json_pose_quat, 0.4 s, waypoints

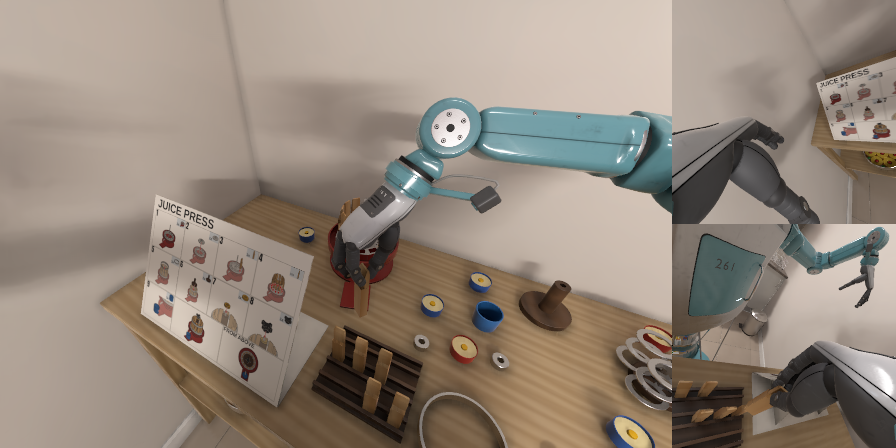R 378 -166 1125, 0 0 -100, -5 100 0, 4, tips 15 38 124, 22 56 126, 4 57 125. L 429 386 1268, 0 0 -100, -100 0 0, 96, tips 15 12 123, 21 -106 124, 4 -106 125. Base. Head -20 37. Camera 132 -30 1429, 75 -27 -60, -34 -94 0
{"right": {"position": [0.378, -0.166, 1.125], "rotation": [0.001, 0.027, -1.000, -0.001], "gripper": 0.004, "thumb": [0.015, 0.038, 0.124], "index": [0.022, 0.056, 0.126], "middle": [0.004, 0.057, 0.125]}, "left": {"position": [0.429, 0.386, 1.268], "rotation": [0.001, -0.707, 0.707, -0.002], "gripper": 0.096, "thumb": [0.015, 0.012, 0.123], "index": [0.021, -0.106, 0.124], "middle": [0.004, -0.106, 0.125]}, "base": [0.000, 0.000, 0.000], "head": [-0.350, 0.649]}

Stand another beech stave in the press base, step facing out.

{"right": {"position": [0.471, -0.235, 1.172], "rotation": [-0.002, -0.241, -0.970, -0.001], "gripper": 0.000, "thumb": [0.016, 0.049, 0.121], "index": [0.021, 0.049, 0.123], "middle": [0.004, 0.053, 0.123]}, "left": {"position": [0.430, 0.387, 1.268]}, "head": [-0.348, 0.649]}
